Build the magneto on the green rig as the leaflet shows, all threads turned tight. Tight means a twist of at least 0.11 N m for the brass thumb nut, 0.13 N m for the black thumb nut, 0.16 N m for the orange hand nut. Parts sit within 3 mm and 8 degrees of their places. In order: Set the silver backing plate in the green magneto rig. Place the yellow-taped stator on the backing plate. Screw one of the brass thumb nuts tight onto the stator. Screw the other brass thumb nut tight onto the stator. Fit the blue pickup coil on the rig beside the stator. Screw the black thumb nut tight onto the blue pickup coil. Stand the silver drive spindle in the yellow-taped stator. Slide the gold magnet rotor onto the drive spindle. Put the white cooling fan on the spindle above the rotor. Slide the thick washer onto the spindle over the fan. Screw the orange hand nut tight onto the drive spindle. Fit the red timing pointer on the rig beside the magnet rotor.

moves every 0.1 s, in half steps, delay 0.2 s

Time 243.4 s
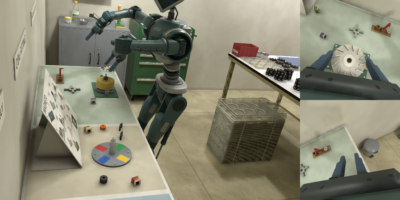C525 R410645776439579500499499600026e489599836 L457662692444580480466500594095e481607628

L488522499498498501500
L487524500
L488520499499500503500
L493512499
hold
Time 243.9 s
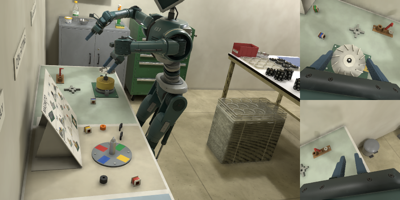C525 R410645776438579500499499600026e489599836 L455667691444580478465501594095e481609629

hold
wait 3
L503498501
hold
hold
hold
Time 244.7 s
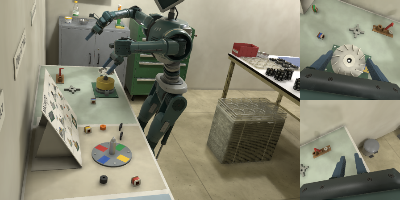C525 R410645776438579500499499600026e488599836 L455667691443579479465501594095e481610629

L496512502
L496524502503500501500
L498528501
L499524498
L500514500
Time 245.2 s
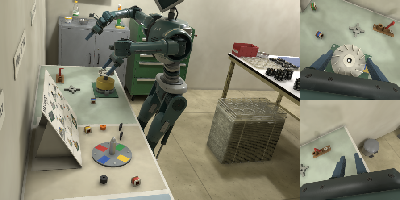C525 R410645776438579500499499600026e488599836 L454671691443579479465499594095e481612629

hold
hold
hold
L500506500
L502512499
L502514499
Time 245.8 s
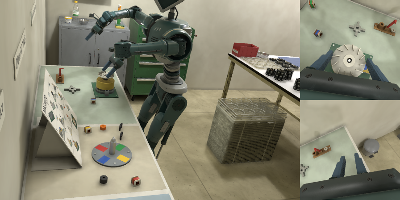C525 R410645776438579500499499600026e488599836 L454673691443579479465499594095e481613629

L500514500
hold
hold
L500502500
hold
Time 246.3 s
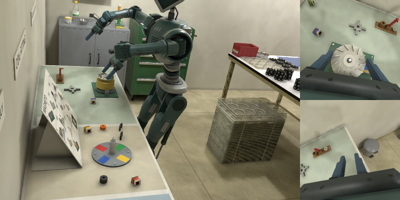C525 R410645776438579500499499600026e488599836 L454676691443579479465499594095e481615629

R500500500500500500518 L500502500499500498512
hold
hold
hold
R498502496500498500500 L502496499
R486514485500484500500 L504480500
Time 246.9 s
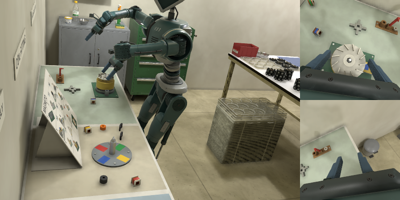C525 R410645776438579500499499600044e489599836 L454676691443580479465500594107e481615629

R472528469500468500500 L509462496
R457542452499452498500 L509456463500498500500
R448550438499442498500 L505462422500496500500e532462424
R445556431499436498500 L501466391500494500500
R447558432500434500500e442496457 L501468377500494500500
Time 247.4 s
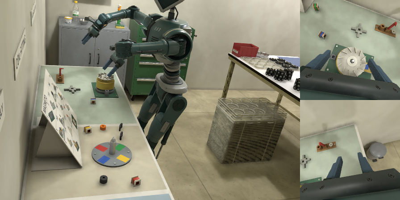C525 R401653767443579480467500594044e482599833 L456667683444580479464500593107e485609621

R450554438500434500500 L501470377500496500500
R449550440500436500500 L501472382501496502500
R448550438498438501500e437550439 L499472383498494501500
R450554438498438501500 L498470381498494501500e613478426
R456556441499442498500 L499470378500494500500e622484435
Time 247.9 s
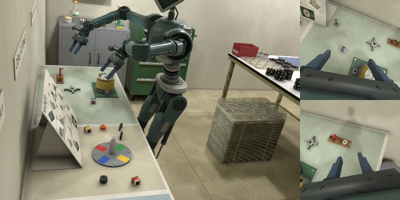C525 R387668749464580452420499560044e466603818 L456659651444579476460500592107e509602593

R460552444498448501500 L499468374500494500500e625492446
R473546453499466503500 L498468372500494500500
R484538468501484502500 L498470372498494501500
R492520484 L499470378499494503500
L500472389
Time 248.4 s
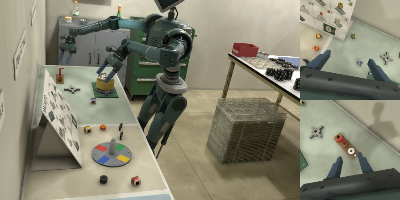C525 R379681736485580442403500526044e454617797 L456651617446579473455500589107e541601580

R498502501 L499476410498496501500
L499482434
L499490461
L499496485500498500500
L499500498
